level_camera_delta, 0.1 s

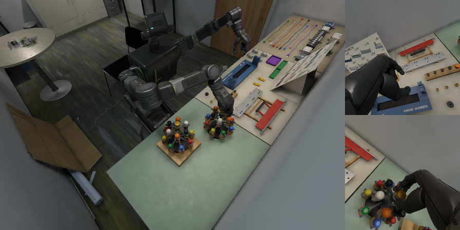R 230 699 560, 0 100 0, 72 1 -69, 20, tips 15 30 124, 24 63 125, 6 66 125, -10 40 59, -21 40 53. L 389 634 953, -12 98 -16, -81 0 59, 21, tips 15 -22 124, 15 -72 126, 6 -43 74, -10 -40 66, -21 -39 59. Base. Camera 913, -5 80 60, 100 6 0

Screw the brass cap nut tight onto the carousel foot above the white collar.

R501500500500564500485t502510497i499494498m500495499r500501499l500501499 L500500500500500500499t500500500i500500500m500500500r500500500l499500499 B500500500
